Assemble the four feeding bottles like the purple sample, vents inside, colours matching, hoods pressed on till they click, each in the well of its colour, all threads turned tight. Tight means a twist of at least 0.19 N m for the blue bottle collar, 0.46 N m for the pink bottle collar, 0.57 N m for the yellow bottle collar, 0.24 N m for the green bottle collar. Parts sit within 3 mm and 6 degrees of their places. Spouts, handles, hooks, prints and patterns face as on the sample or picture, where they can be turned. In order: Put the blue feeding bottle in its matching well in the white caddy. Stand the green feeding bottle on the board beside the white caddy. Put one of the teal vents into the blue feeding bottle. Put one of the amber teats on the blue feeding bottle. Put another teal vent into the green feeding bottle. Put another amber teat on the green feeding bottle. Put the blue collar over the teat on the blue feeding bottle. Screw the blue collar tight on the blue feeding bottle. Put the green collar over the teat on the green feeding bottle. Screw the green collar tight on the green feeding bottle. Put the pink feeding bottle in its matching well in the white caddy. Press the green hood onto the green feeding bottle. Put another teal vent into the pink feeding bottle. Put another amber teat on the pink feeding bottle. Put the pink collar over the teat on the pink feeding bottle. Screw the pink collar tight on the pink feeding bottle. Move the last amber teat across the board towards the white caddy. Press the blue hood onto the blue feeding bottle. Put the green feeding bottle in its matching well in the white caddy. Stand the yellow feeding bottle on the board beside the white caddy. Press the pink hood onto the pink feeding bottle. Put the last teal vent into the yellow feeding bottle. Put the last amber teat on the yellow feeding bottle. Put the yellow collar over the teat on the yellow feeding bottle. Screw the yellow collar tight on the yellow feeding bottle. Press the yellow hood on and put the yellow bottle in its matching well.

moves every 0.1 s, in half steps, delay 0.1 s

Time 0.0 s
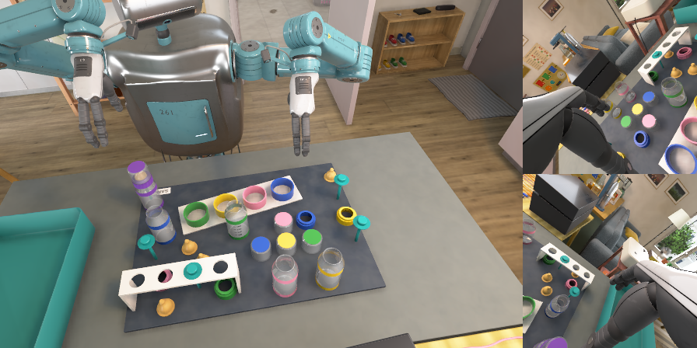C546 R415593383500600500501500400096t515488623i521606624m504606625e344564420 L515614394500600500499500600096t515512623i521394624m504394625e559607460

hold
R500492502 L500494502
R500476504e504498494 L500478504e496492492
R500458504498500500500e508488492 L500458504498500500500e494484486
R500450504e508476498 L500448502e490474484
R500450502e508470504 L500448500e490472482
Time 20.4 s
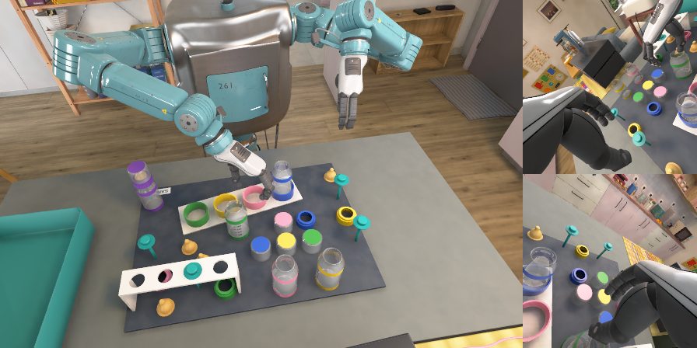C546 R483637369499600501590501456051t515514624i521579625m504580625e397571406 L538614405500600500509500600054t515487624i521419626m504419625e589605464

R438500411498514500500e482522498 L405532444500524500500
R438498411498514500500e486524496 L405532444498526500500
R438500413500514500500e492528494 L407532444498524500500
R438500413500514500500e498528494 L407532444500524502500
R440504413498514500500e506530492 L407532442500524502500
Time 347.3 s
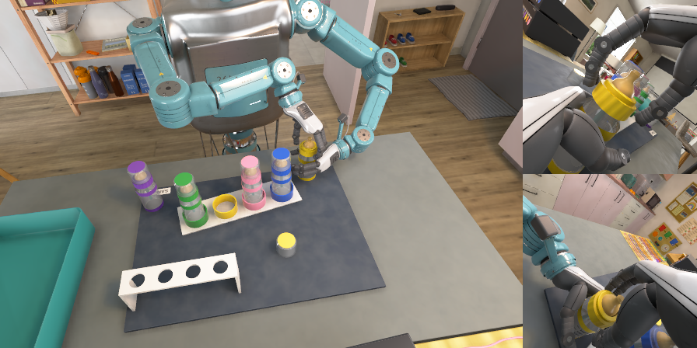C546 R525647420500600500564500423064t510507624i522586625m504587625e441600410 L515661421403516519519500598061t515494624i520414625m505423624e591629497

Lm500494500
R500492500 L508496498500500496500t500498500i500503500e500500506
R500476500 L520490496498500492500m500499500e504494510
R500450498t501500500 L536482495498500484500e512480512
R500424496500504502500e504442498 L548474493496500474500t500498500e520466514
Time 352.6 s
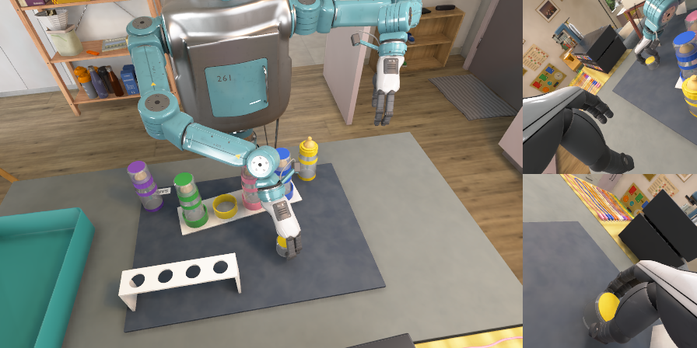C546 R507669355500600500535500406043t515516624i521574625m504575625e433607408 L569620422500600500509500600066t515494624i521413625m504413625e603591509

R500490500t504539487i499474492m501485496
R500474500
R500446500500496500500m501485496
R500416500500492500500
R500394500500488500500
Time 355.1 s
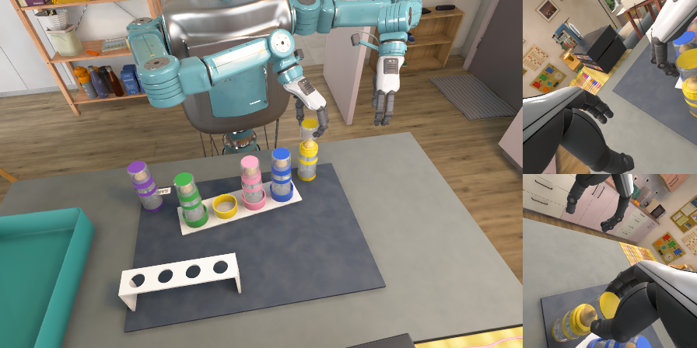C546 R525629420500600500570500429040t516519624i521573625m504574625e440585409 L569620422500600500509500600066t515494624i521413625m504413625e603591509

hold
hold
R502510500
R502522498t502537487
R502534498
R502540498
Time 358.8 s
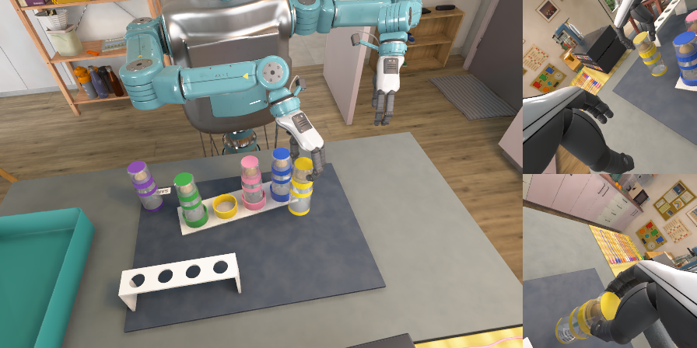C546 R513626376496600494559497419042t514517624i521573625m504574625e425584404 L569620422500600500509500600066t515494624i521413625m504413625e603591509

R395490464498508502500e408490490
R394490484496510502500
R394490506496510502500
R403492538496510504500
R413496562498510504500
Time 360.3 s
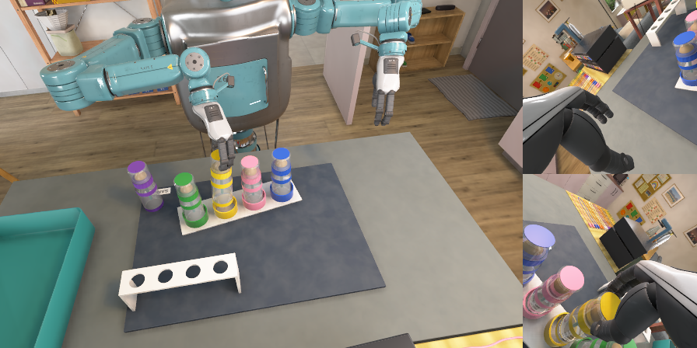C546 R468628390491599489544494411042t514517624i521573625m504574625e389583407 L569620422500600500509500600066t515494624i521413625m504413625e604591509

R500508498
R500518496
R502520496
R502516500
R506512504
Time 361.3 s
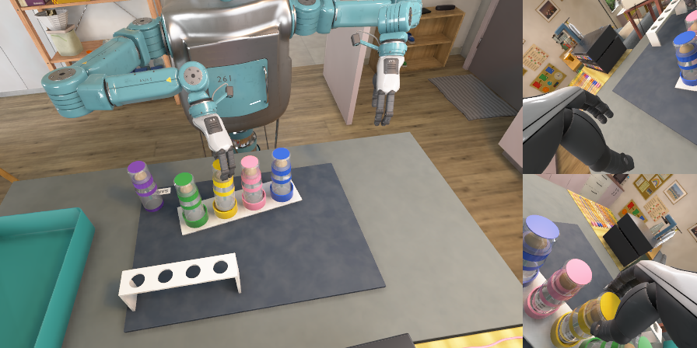C546 R467636388497600493544495410042t514517624i521573625m504574625e384589408 L569620422500600500509500600066t515494624i521413625m504413625e604591509

R488512488508500492500
hold
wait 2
Rt502521496i499487497m500492498
Rt500499500i500499500m500499500
R500502500i500501500m500501500
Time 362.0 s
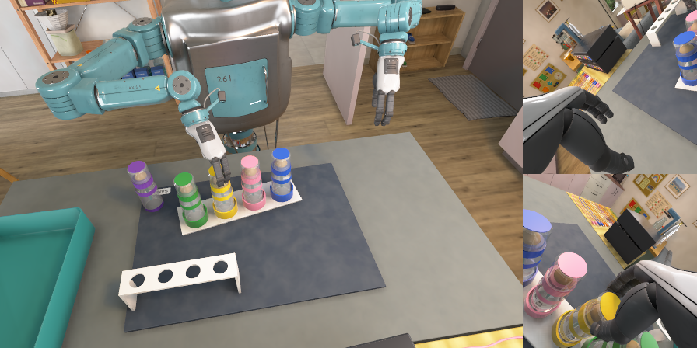C546 R466638387501600497544496410043t514516624i521573625m503574625e380591409 L569620422500600500509500600066t515494624i521413625m504413625e604591509

Rt500499500i500502500m500502500
Rt500499500i500502500m500503500
Ri500503500m500503500
Rt501494500i500509500m501508500
Rt501495500i500509500
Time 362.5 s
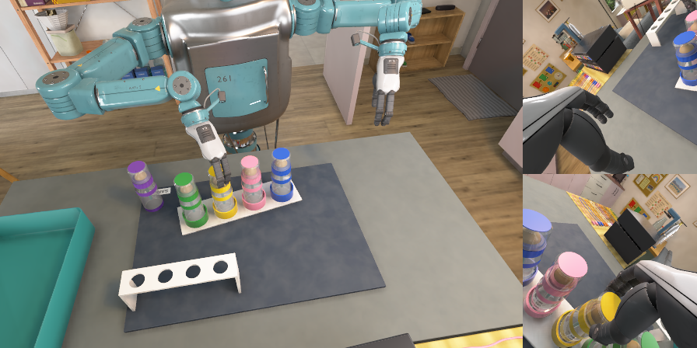C546 R466638387501600497544497410051t514512624i522578625m504579626e380591409 L569620422500600500509500600066t515494624i521413625m504413625e604591509

Rt501497500i500506500
Ri499501500
R500492500
R500480500t500501500
R496458502
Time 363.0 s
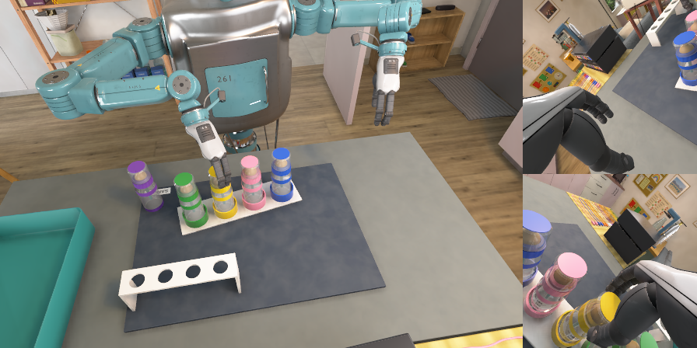C546 R466636387501600497544497410060t515509624i521584625m504584625e380590409 L569620422500600500509500600066t515494624i521413625m504413625e604591509

R490436502e488460506
R474422504
R454420507
R442424507
R438428509
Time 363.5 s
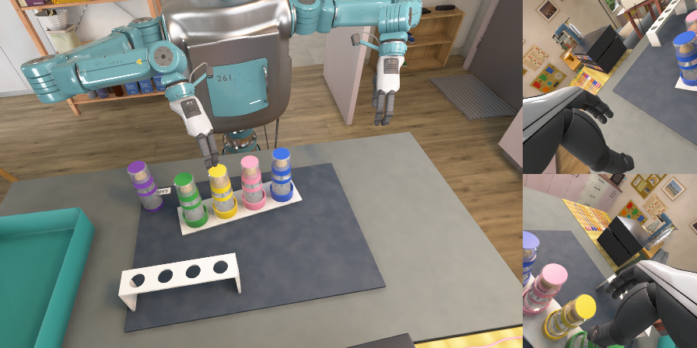C546 R457617388501600496544496410059t515510624i521584625m504584625e373581414 L569620422500600500509500600066t515494624i521413625m504413625e603591509

R446442509
R462460507
R478480502
R492492500
hold
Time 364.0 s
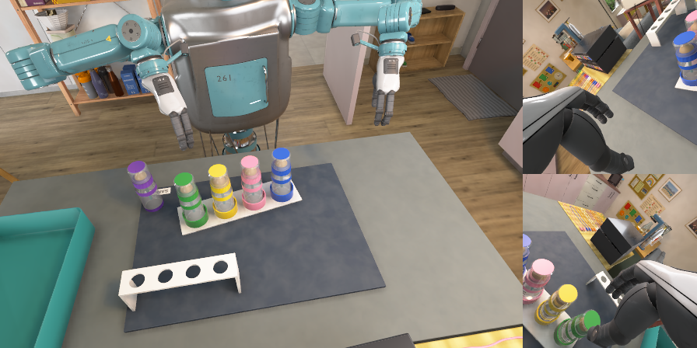C546 R448608390501600496544496410059t515510624i521584625m504584625e366578419 L569620422500600500509500600066t515494624i521413625m504413625e603591509

hold
hold
hold
hold
hold
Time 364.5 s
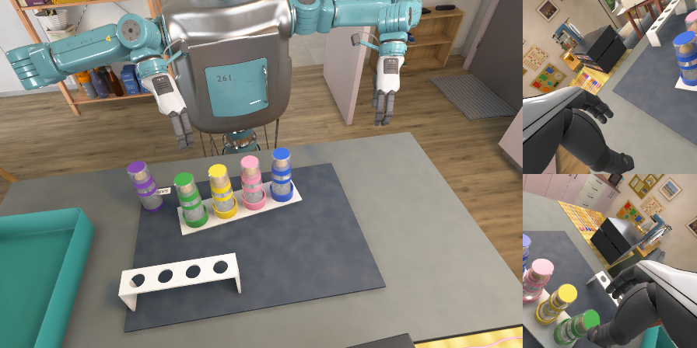C546 R448608390501600497544496410059t515510624i521584625m504584625e366578419 L569620422500600500509500600066t515494624i521413625m504413625e603591509

hold
hold
hold
hold
hold
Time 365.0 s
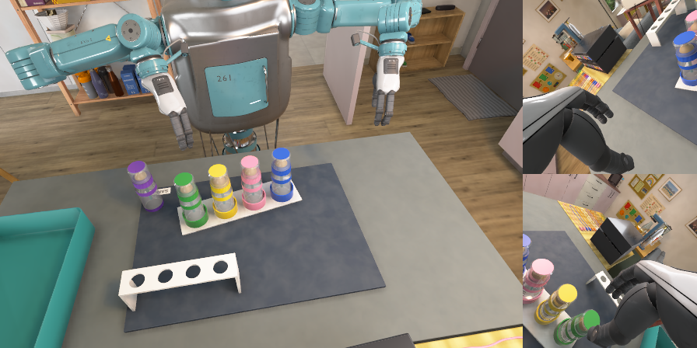C546 R449608390501600497544496410059t515510624i521584625m504584625e366578419 L569620422500600500509500600066t515494624i521413625m504413625e603591509

done
